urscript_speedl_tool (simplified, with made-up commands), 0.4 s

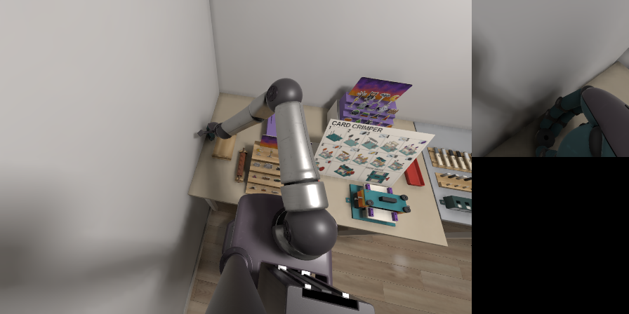R -143 864 535, -23 97 -7, -29 0 96, 19, tips 15 31 124, 24 65 125, 6 64 125, -10 40 59, -21 40 54. Base. Camera 881, 0 90 43, 100 0 0

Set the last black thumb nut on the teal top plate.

speedl(in_tool([0.013, -0.001, -0.058, 0.00, 0.00, 0.00]), a=5)
rq_move(246)
set_thumb([0.000, 0.000, 0.000])
set_index([0.000, 0.000, 0.000])
set_middle([0.000, 0.000, 0.000])
set_ring([0.000, 0.004, -0.005])
set_little([-0.001, 0.003, -0.005])
set_base([0.000, 0.000, 0.000])
